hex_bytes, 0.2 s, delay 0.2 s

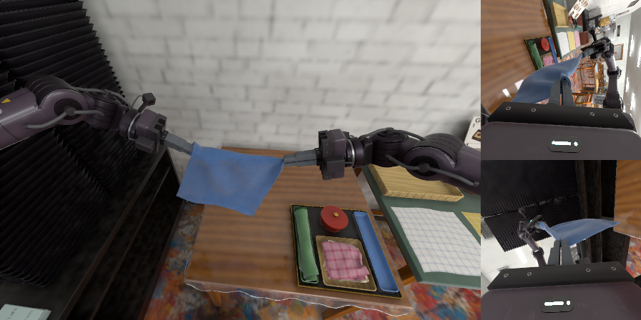R 119 327 335, -96 27 10, 25 95 -17, 2. L -125 312 359, 88 47 -10, 40 -83 -38, 3. Base. Head 6 44. Camera 1454, 0 70 72, 100 0 0

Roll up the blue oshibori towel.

81C8338098227EC9C8F888017DA80C8167F57C5F79800800800800800
